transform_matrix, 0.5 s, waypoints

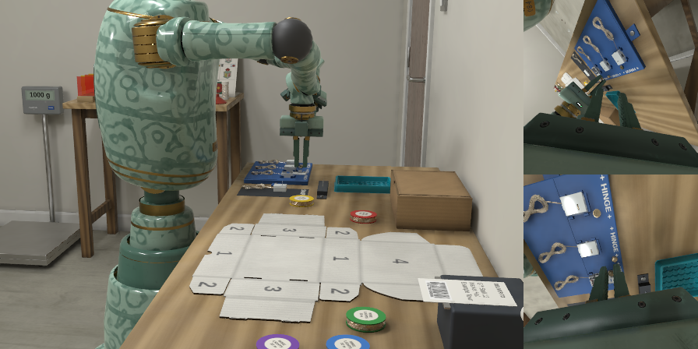R 388 -25 866, -1 0 -100, 100 3 -1, 11. L 388 122 949, 0 -71 -70, 75 46 -47, 27. Base. Camera 517 -1730 1252, -13 96 -24, 99 13 0
right matrix: -0.034 0.999 -0.014 0.388 0.999 0.034 -0.002 -0.025 -0.002 -0.014 -1.000 0.866; gripper: 0.011
left matrix: -0.656 0.755 0.003 0.388 0.528 0.462 -0.713 0.122 -0.539 -0.466 -0.702 0.949; gripper: 0.027
base: 0.000 0.000 0.000

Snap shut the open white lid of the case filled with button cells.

right matrix: -0.036 0.999 -0.009 0.398 0.999 0.036 -0.002 -0.026 -0.002 -0.009 -1.000 0.867; gripper: 0.008
left matrix: -0.984 0.179 0.005 0.388 0.123 0.692 -0.711 0.123 -0.131 -0.699 -0.703 0.950
